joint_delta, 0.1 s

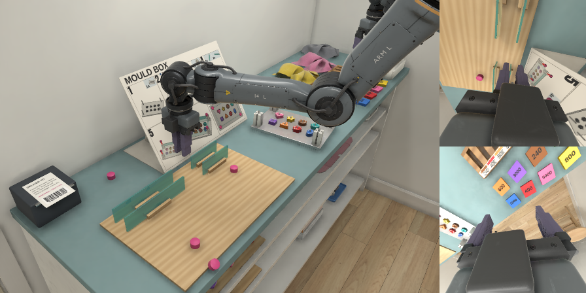R joints 36 -4 -7 67 3 -103 5, 619 -169 197, 0 0 -100, 0 -100 0, 94. L joints 16 17 44 70 7 -94 66, 391 639 98, 0 0 -100, 87 50 0, 18. Torso joints 651. Base. Camera -388 844 655, 76 -31 -57, -37 -93 1

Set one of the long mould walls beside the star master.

L511545554440479519455500 B500500500
